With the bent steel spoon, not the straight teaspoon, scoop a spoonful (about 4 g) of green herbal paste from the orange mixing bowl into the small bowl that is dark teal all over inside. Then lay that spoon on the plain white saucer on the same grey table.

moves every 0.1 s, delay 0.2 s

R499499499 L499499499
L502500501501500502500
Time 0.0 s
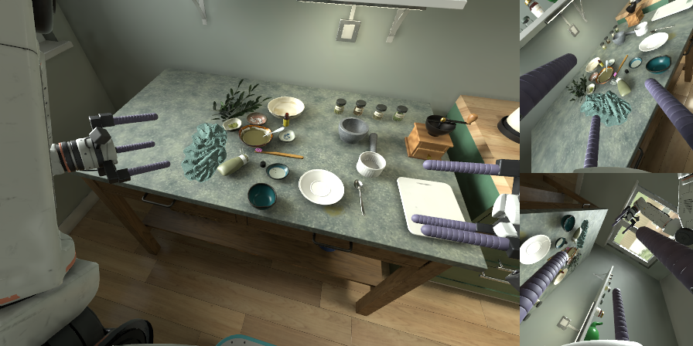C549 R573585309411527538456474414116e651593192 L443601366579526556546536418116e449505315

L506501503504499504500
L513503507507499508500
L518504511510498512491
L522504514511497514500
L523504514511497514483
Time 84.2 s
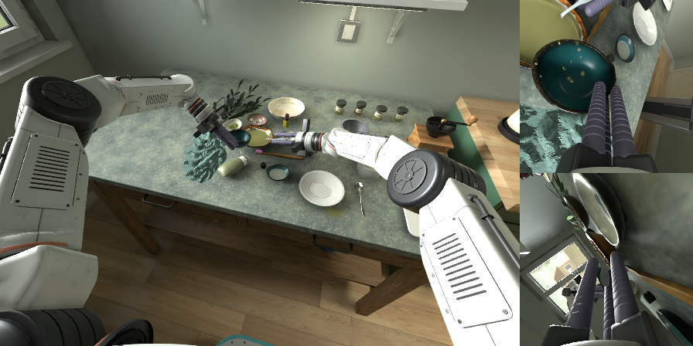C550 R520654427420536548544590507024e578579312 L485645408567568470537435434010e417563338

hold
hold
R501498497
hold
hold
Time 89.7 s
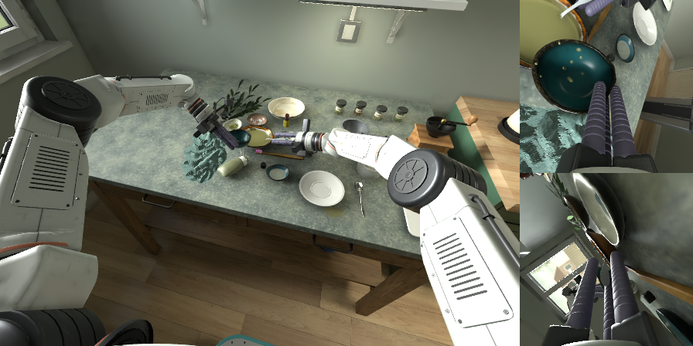C550 R520653427420536548544590507024e579579312 L485645408567568470537435434010e417563338

hold
hold
hold
R501499498500501501491
R501499498500501501476
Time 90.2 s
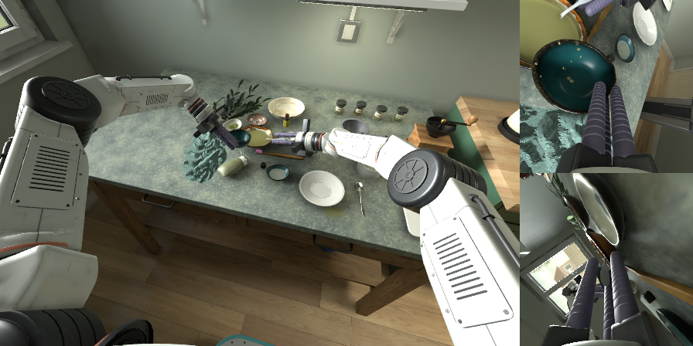C550 R520653427420536548544590507024e579579312 L485645408567568470537435434010e417563338

hold
R501498498500500500500
hold
hold
hold
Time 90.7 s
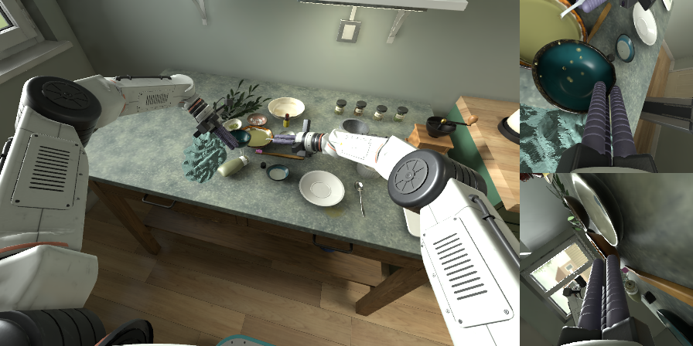C550 R520654427420535548543590506008e579580312 L485645408567568470537435434010e417563338

hold
hold
hold
hold
hold
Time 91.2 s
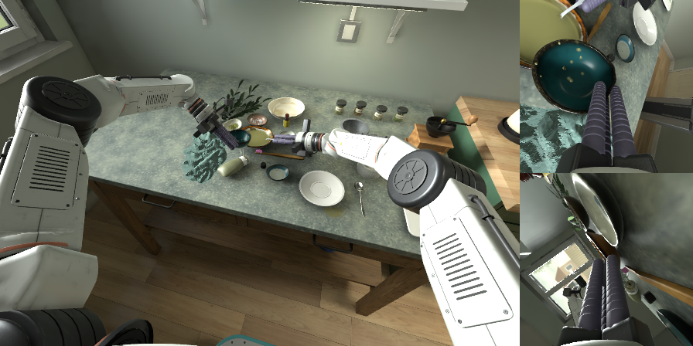C550 R520654427420535548543590506008e579580312 L485645408567568470537435434010e417563338

hold
hold
hold
hold
hold
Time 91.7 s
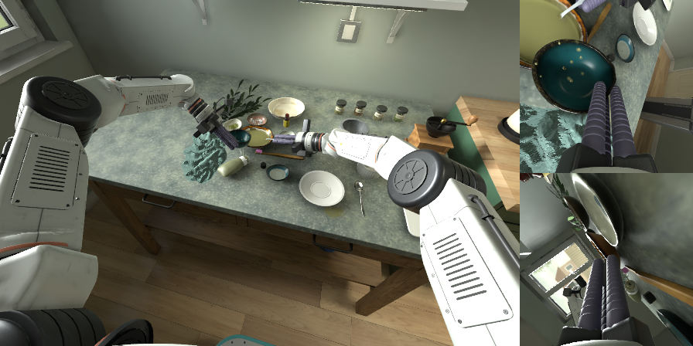C550 R520654427420535548543590506008e579580312 L485645408567568470537435434010e417563338

hold
hold
hold
hold
hold
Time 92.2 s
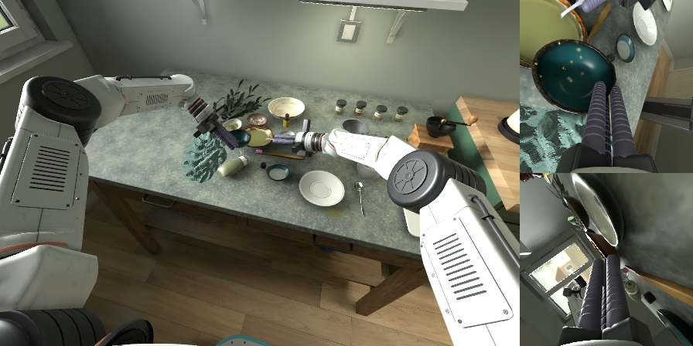C550 R520654427420535548543590506008e579580312 L485645408567568470537435434010e417563338

hold
hold
hold
hold
hold
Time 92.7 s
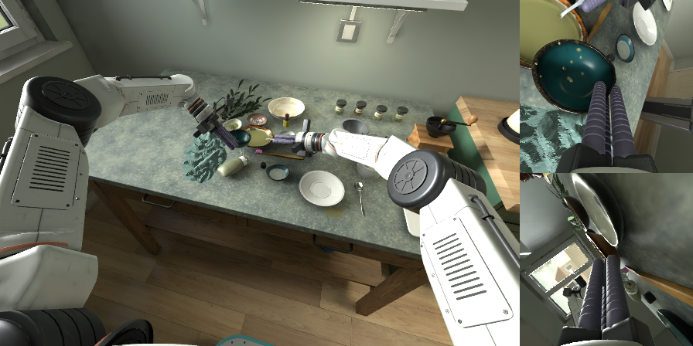C550 R520654427420535548543590506008e579580312 L485645408567568470537435434010e417563338

hold
hold
hold
hold
hold
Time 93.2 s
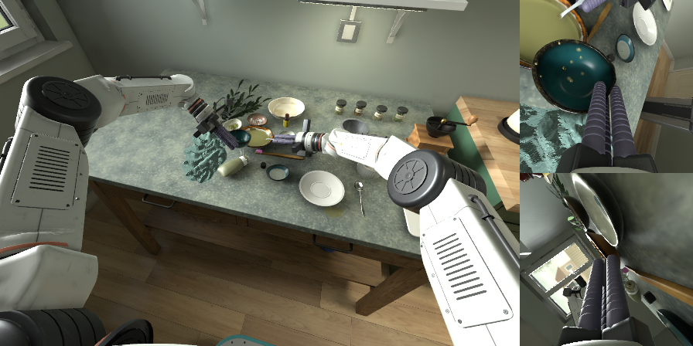C550 R520654427420535548543590506008e579580312 L485645408567568470537435434010e417563338

hold
hold
hold
hold
hold
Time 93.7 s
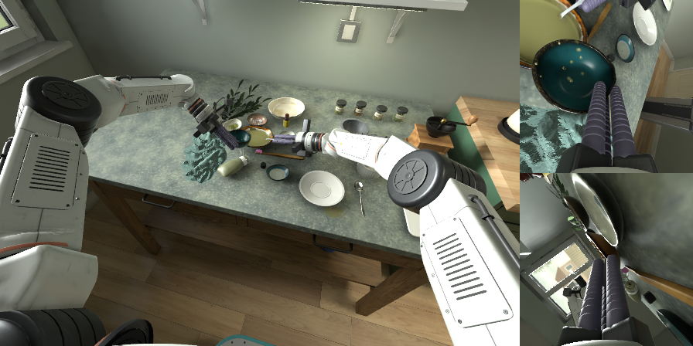C550 R520654427420535548543590506008e579580312 L485645408567568470537435434010e417563338

hold
hold
hold
hold
hold
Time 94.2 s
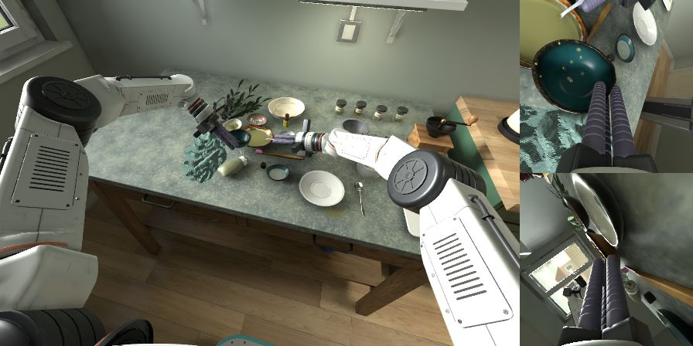C550 R520654427420535548543590506008e579580312 L485645408567568470537435434010e417563338

hold
hold
hold
hold
hold
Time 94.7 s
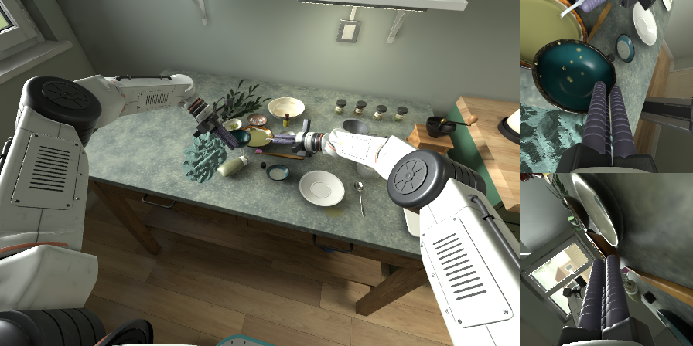C550 R520654427420535548543590506008e579580312 L485645408567568470537435434010e417563338

hold
hold
hold
hold
hold
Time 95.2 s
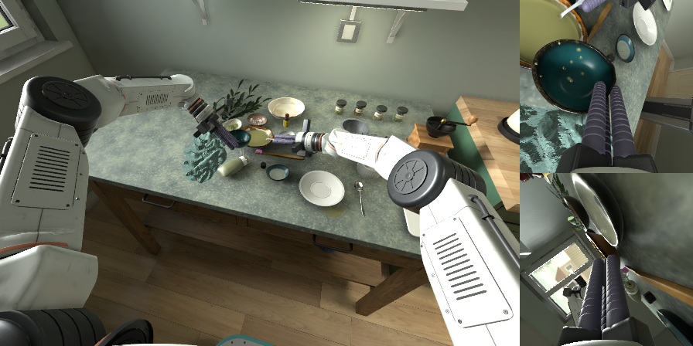C550 R520654427420535548543590506008e579580312 L485645408567568470537435434010e417563338

hold
hold
hold
hold
R500498497497502503500
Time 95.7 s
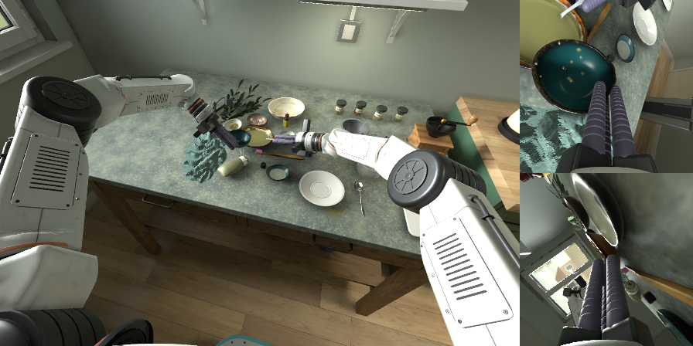C550 R520654427420535548543590506008e579580312 L485645408567568470537435434010e417563338

R500498496493504506500
R499498496492505508500
R498499497491505510500
R497499498491505510500
R498499498493503508500
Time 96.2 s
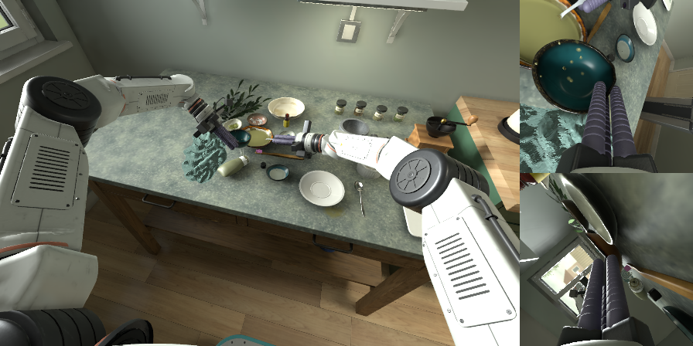C550 R520653427419533549537593497008e580579312 L485645408567568470537435434010e417563338

R500499497497501507500
R500499497501500506500
R501498497504500506500
R502498497504500506500
R502497497504501506500
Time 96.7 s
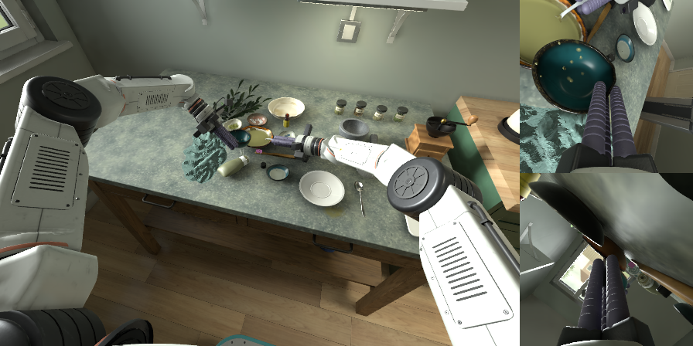C550 R519654427417526550522597486008e580585311 L485645408567568470537435434010e417563338

R502495497503501505500
R502493497503500504500
R501492497503500503500
R500492497502500503500
R500492497
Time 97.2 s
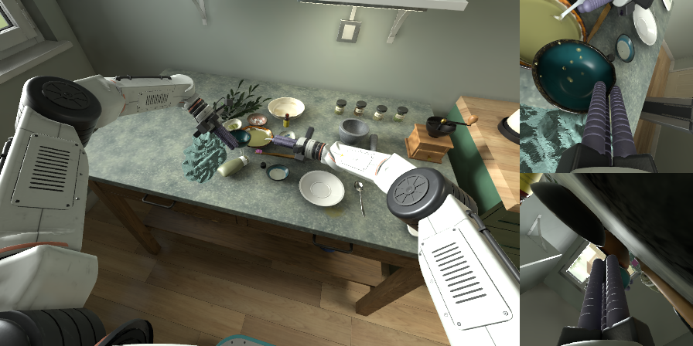C550 R520653427416515552513599492008e582590310 L485645408567568470537435434010e417563338

hold
R501497498
hold
hold
hold
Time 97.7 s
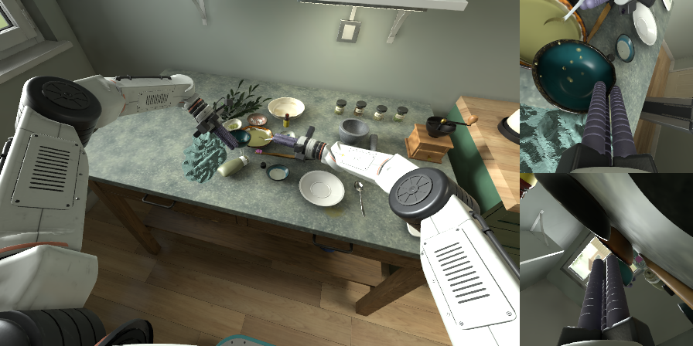C550 R519650427415512552510599494008e583590310 L485645408567568470537435434010e417563338

hold
hold
hold
hold
hold
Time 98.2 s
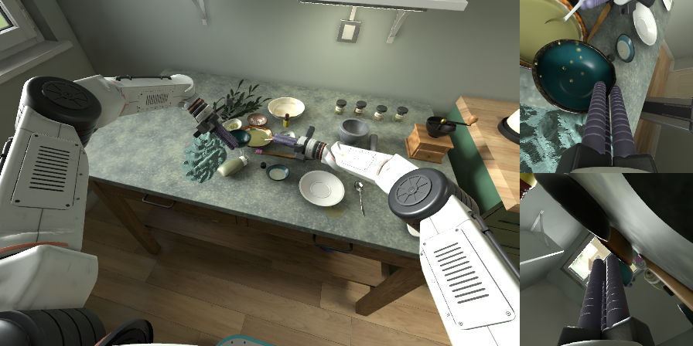C550 R519651427415512552510599494008e583590310 L485645408567568470537435434010e417563338

hold
hold
hold
hold
R500498497500500501510
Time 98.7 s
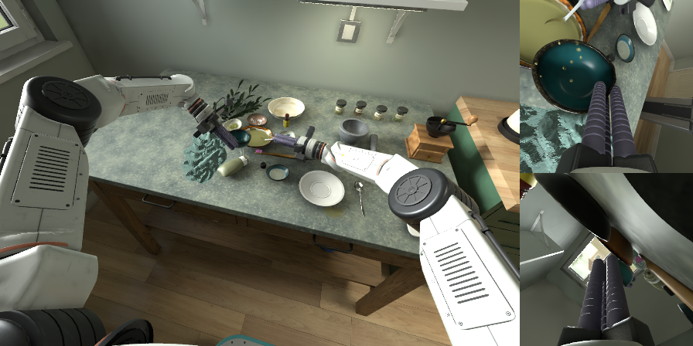C550 R519651427415512552510599494008e583590310 L485645408567568470537435434010e417563338

hold
R501498497500500500500
hold
R501498498500500500510
hold
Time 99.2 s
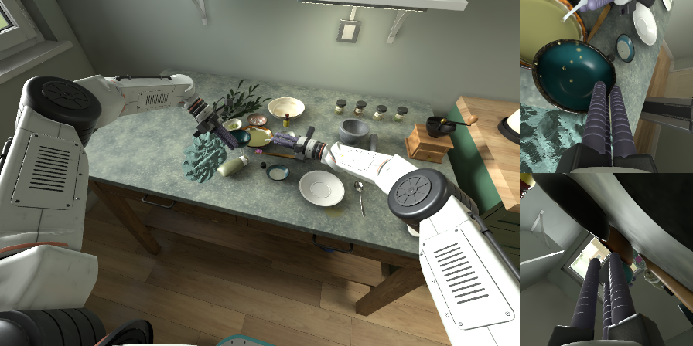C550 R519651427415511552509599494018e583590310 L485645408567568470537435434010e417563338

R500498497501500500512
hold
R501498497500500500500
hold
hold
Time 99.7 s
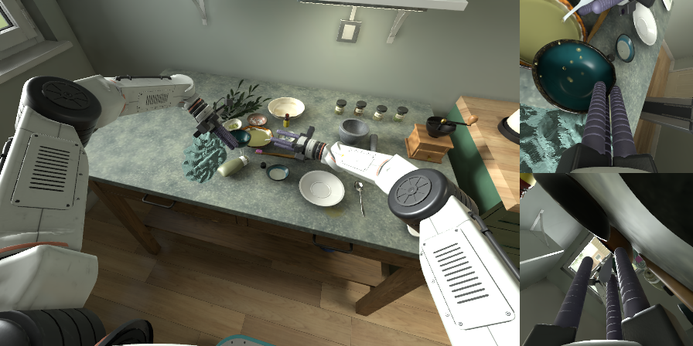C550 R519650427415511552510599494040e583591310 L485645408567568470537435434010e417563338

hold
hold
hold
hold
hold
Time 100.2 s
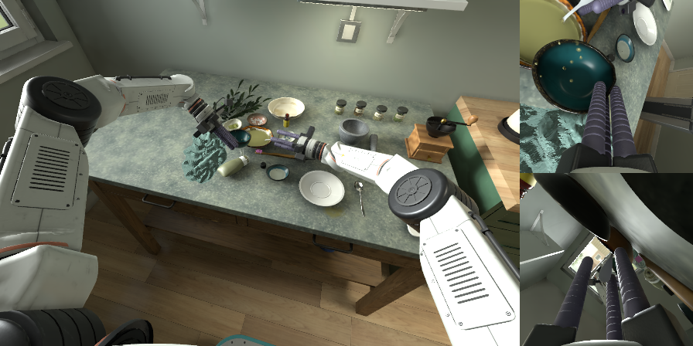C550 R519650427415511552510599494040e583590310 L485645408567568470537435434010e417563338

hold
hold
hold
hold
hold
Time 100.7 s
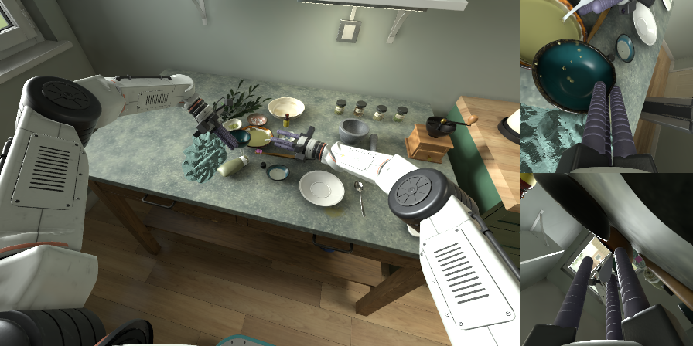C550 R519650427415511552510599494040e583590310 L485645408567568470537435434010e417563338

hold
hold
hold
hold
hold
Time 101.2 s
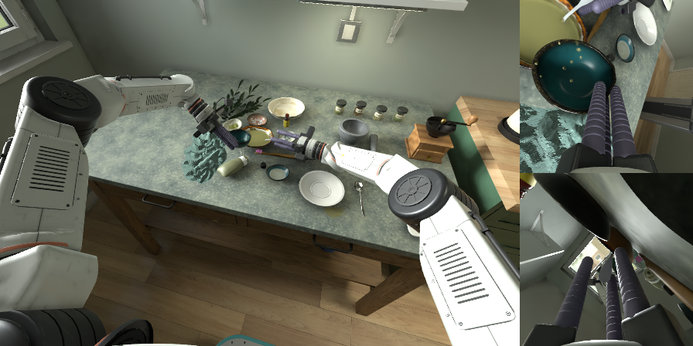C550 R519651427415511552510599494040e583590310 L485645408567568470537435434010e417563338

hold
hold
hold
hold
hold
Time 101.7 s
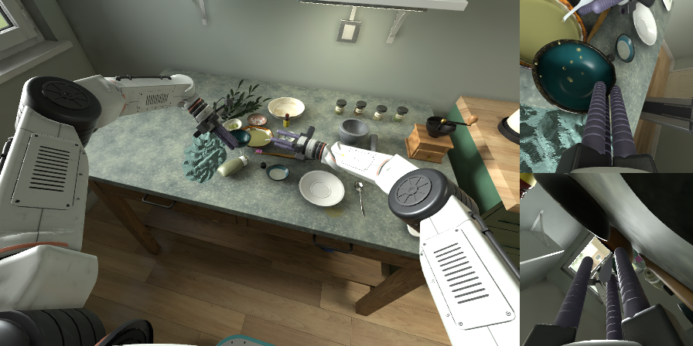C550 R519651427415511552510599494040e583590310 L485645408567568470537435434010e417563338

hold
hold
hold
hold
hold
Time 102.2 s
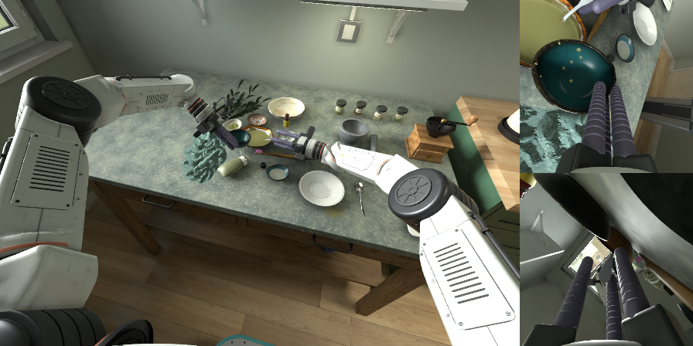C550 R519650427415511552510599494040e583590310 L485645408567568470537435434010e417563338

hold
hold
hold
hold
hold
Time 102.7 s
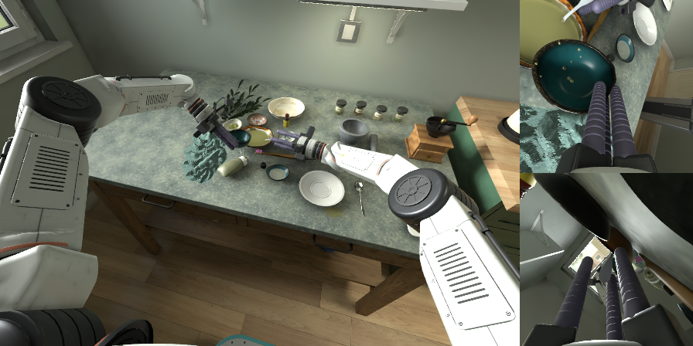C550 R519650427415511552510599494040e583590310 L485645408567568470537435434010e417563338

hold
hold
hold
hold
hold
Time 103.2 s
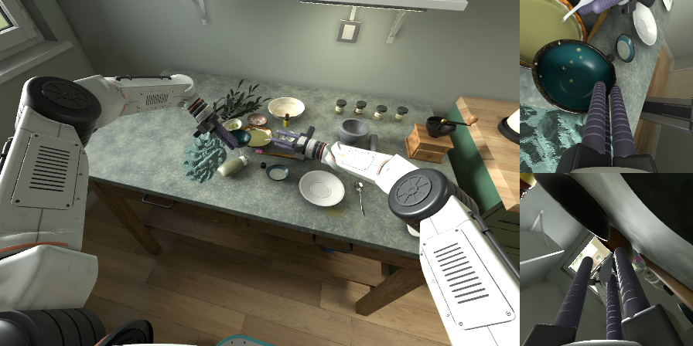C550 R519650427415511552510599494040e583590310 L485645408567568470537435434010e417563338

hold
hold
hold
hold
hold
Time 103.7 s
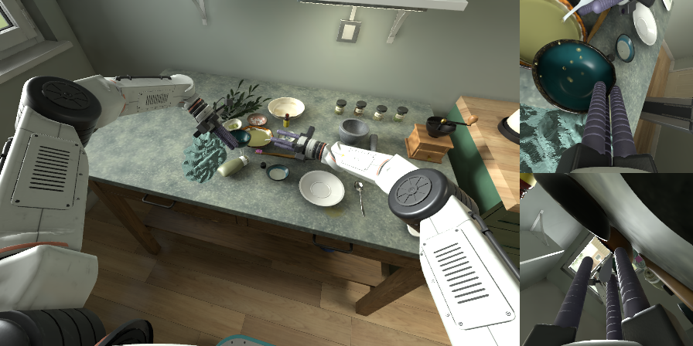C550 R519650427415511552510599494040e583590310 L485645408567568470537435434010e417563338

hold
hold
hold
hold
hold
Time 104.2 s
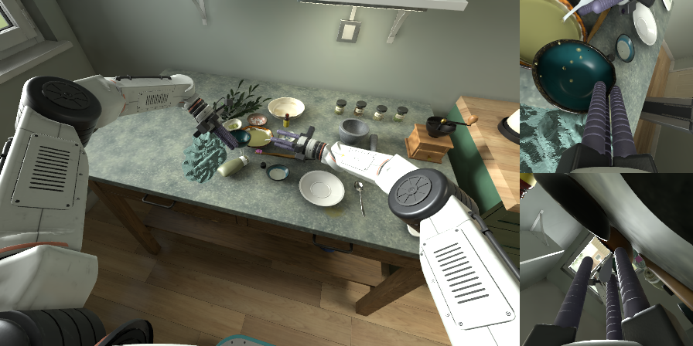C550 R519650427415511552510599494040e583590310 L485645408567568470537435434010e417563338

hold
hold
hold
hold
hold
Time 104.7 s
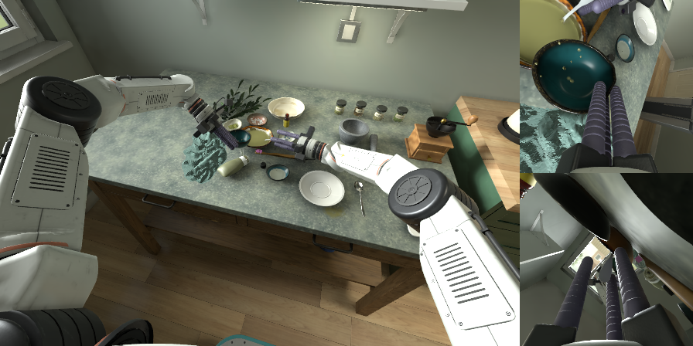C550 R519650427415511552510599494040e583590310 L485645408567568470537435434010e417563338

hold
hold
hold
hold
hold
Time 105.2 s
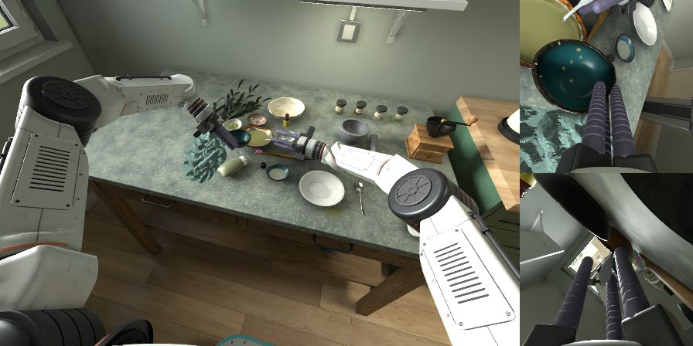C550 R519651427415511552510599494040e583590310 L485645408567568470537435434010e417563338

hold
hold
hold
hold
hold
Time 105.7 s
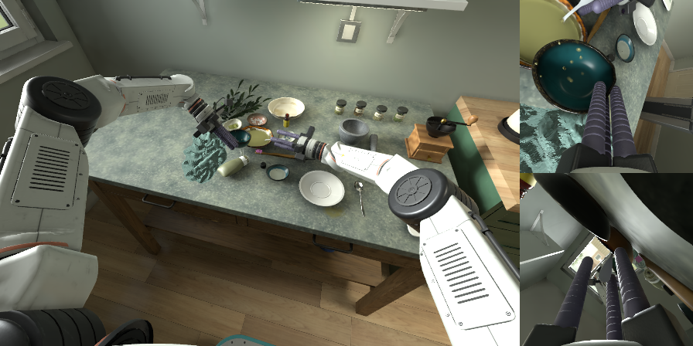C550 R519650427415511552510599494040e583590310 L485645408567568470537435434010e417563338

hold
hold
hold
hold
hold
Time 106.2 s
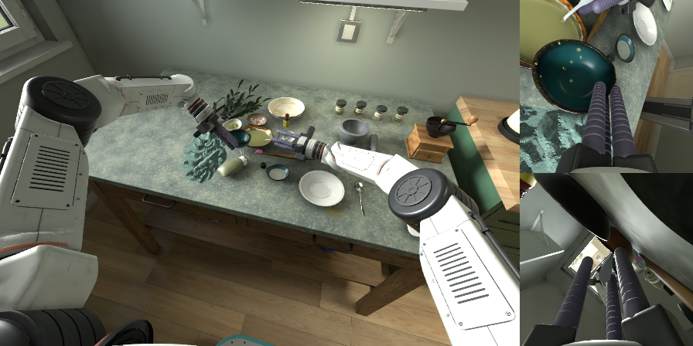C550 R519650427415511552510599494040e583590310 L485645408567568470537435434010e417563338

hold
hold
hold
hold
hold
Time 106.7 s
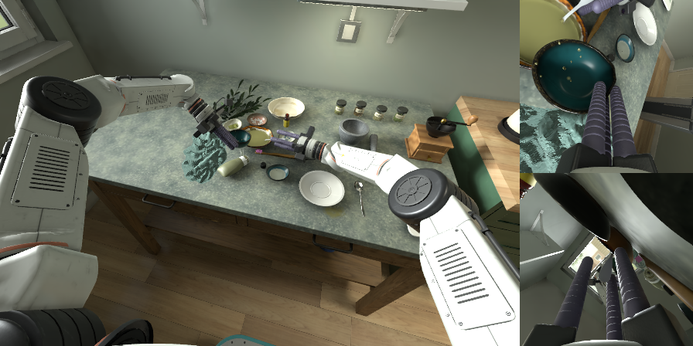C550 R519650427415511552510599494040e583590310 L485645408567568470537435434010e417563338

hold
hold
hold
hold
hold
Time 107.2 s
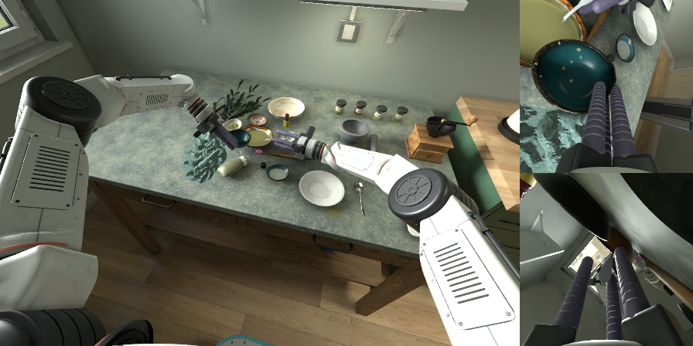C550 R519651427415511552510599494040e583590310 L485645408567568470537435434010e417563338

hold
hold
hold
hold
hold
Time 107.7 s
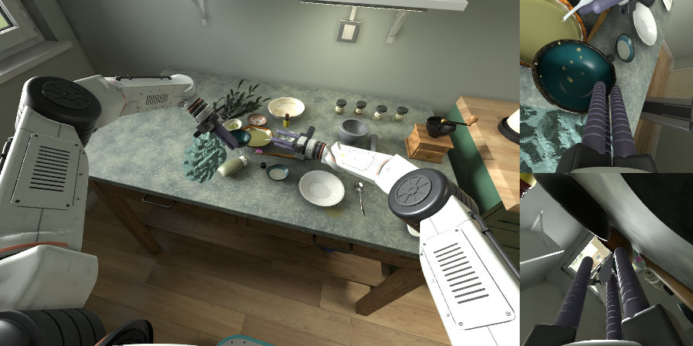C550 R519650427415511552510599494040e583590310 L485645408567568470537435434010e417563338

hold
hold
hold
hold
hold
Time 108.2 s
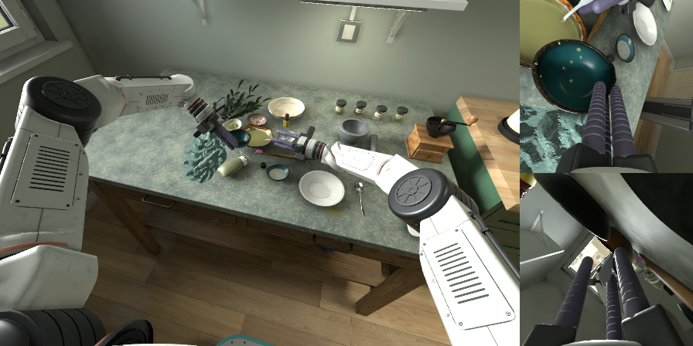C550 R519650427415511552510599494040e583590310 L485645408567568470537435434010e417563338

hold
hold
hold
hold
hold
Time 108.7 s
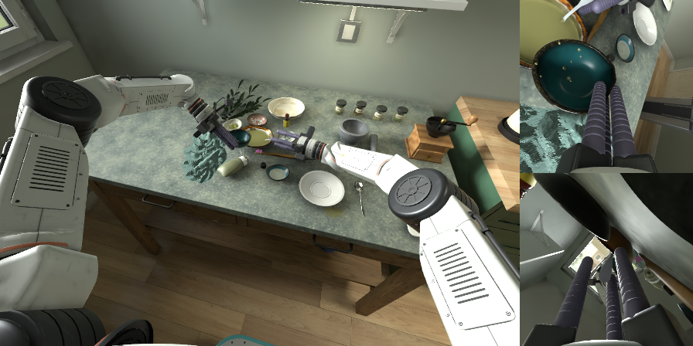C550 R519650427415511552510599494040e583590310 L485645408567568470537435434010e417563338

hold
hold
hold
hold
hold
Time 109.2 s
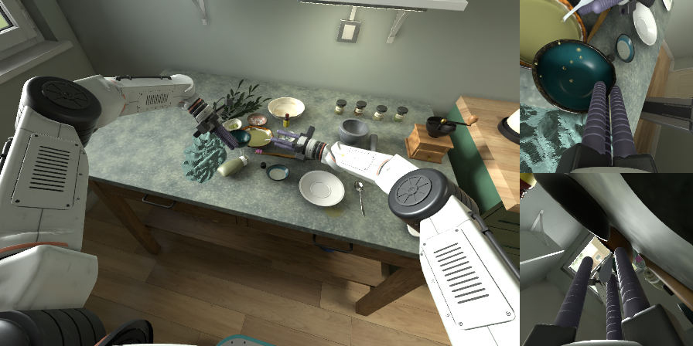C550 R519650427415511552510599494040e583590310 L485645408567568470537435434010e417563338

hold
hold
hold
hold
hold
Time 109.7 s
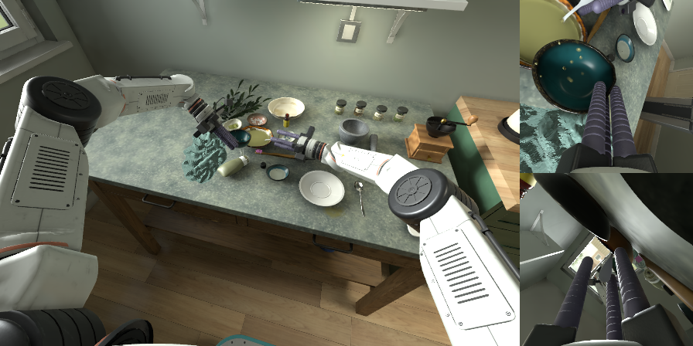C550 R519650427415511552510599494040e583590310 L485645408567568470537435434010e417563338

hold
hold
hold
hold
hold
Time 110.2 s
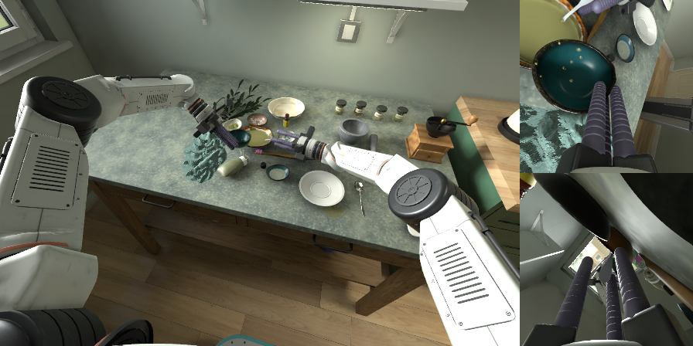C550 R519650427415511552510599494040e583590310 L485645408567568470537435434010e417563338

hold
hold
hold
hold
hold
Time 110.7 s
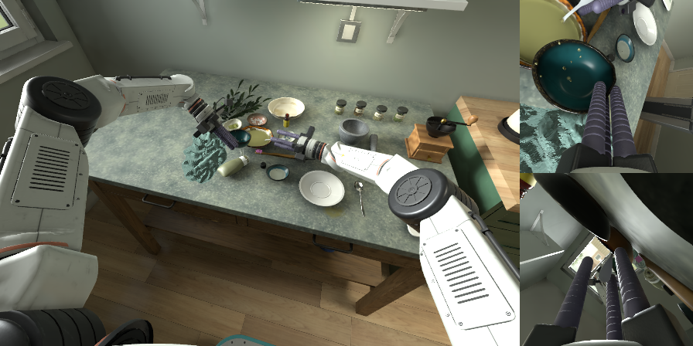C550 R519651427415511552510599494040e583590310 L485645408567568470537435434010e417563338

hold
hold
hold
hold
hold
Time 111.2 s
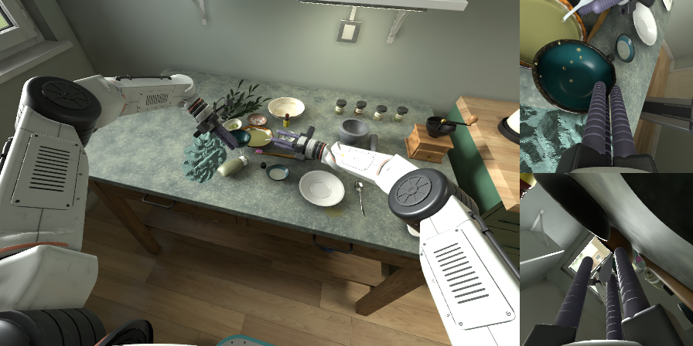C550 R519650427415511552510599494040e583590310 L485645408567568470537435434010e417563338

hold
hold
R504496496 L504496491501498500500
R507494494500500500503 L508494484502497499500
R511492492 L511492477503495499500
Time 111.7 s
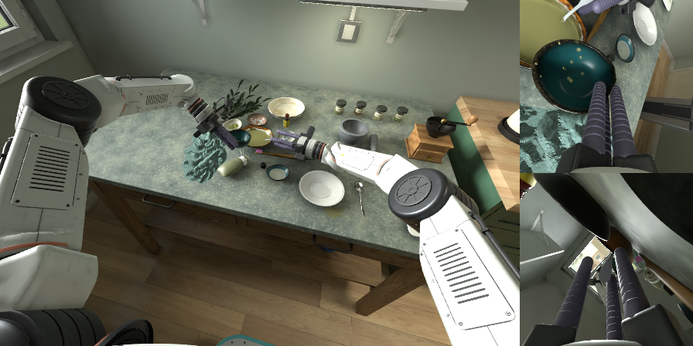C550 R519650426415511551510599494040e583590310 L485645407567568470538435434010e416562338

R513490490500500500504 L513492473504494499500
R516487489 L515494468504494499500
R517484488 L516496465503494499500
R519481486 L517499461503494499500e479490484
R520478484500500499500e518473495 L518501458504494499500e479491483
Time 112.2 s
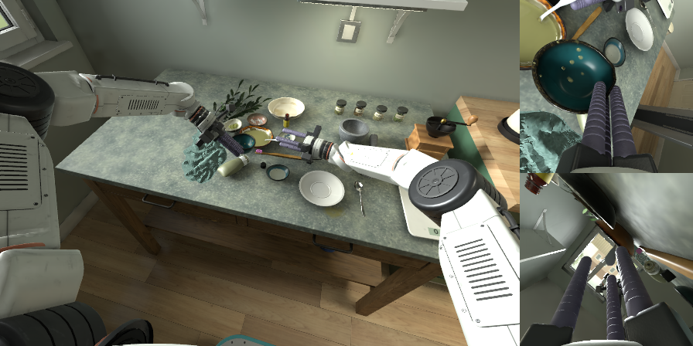C549 R525646423415511552510599494045e590583309 L491643396570569480543438434010e405553331

R522478480499501498500e520465492 L518501456504493499500e482492484
R522479475498502496500 L518501456504493498500e488490487
R521483472497504494500 L516502460503494499500e497487492
R519486470496505492500 L514503466503495499500e499490495
R519489467495505491500 L512506469502496499500e500496498
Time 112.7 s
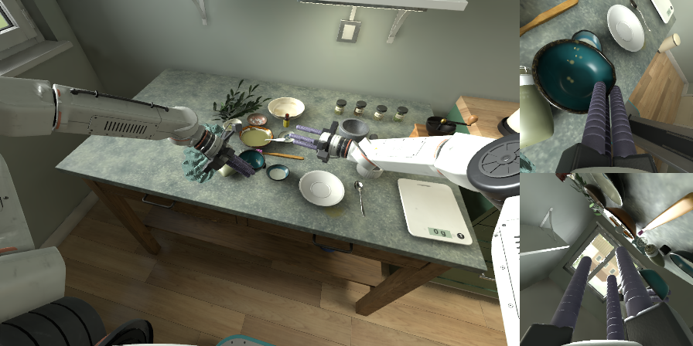C549 R536636414417515554513599492045e603563304 L501644373573568495550441436010e394546321

R520489465494506490500 L511509471502497500500e500501501
R521488462494506489500 L510511472502498500500e501505503
R523489460495506489500 L508513475
R524491458495506490500 L507514478
R524493458495505491500 L506513483500499500500
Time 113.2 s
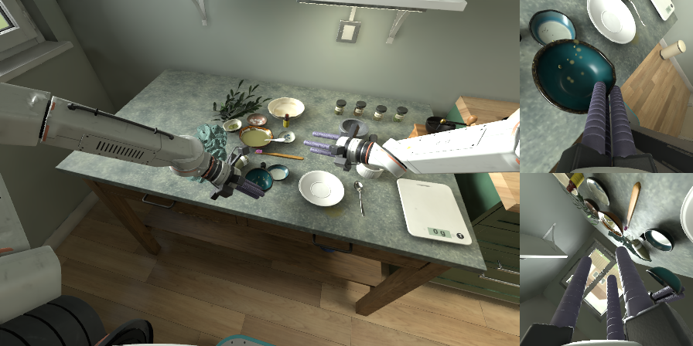C549 R549629394429536561530593480045e614533287 L508649356574567503554443438010e393544320

R524494458495505492500e504468470 L504512488
R524494458496505492500e502470470 L503510492
R524494458496504492500e501472468 L501507496
R524495457495504492500e499474468 L500505498501500500500
R524495457496505493500e496475468 L500502499
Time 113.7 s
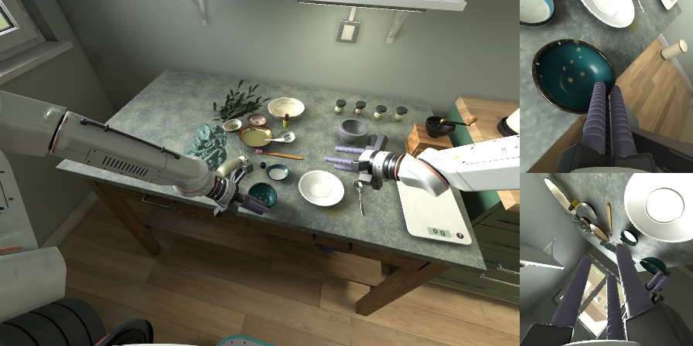C549 R560626374442549565540587470045e618519272 L510656349574567504555443438010e394548323

R523494459496505493500e493476469 L500500499
R521495463496504493500
R517496469497503494500
R513497478498502496500
R507499489498501497500
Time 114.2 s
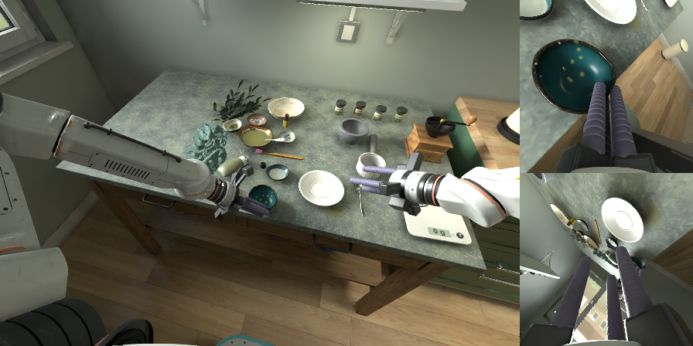C549 R573623351455561565548578460045e617505253 L510658349574567504554443438010e394549323

hold
hold
hold
hold
hold
